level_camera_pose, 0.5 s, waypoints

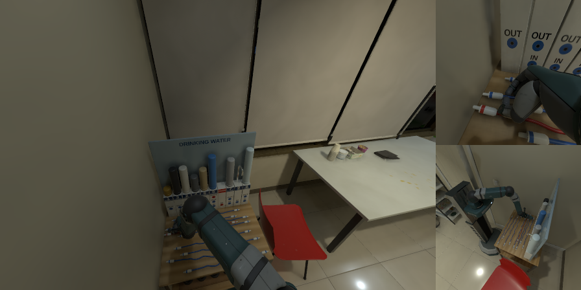R -293 978 510, -59 81 -6, -2 6 100, 1, tips 18 32 107, 19 51 108, 6 43 74. Camera 1775, 0 54 84, 100 0 0
R427744377441581494498506600001t500500500i500500500m500500500

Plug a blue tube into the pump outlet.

R428740377440580494501508600000t500508497i501494496m500500496
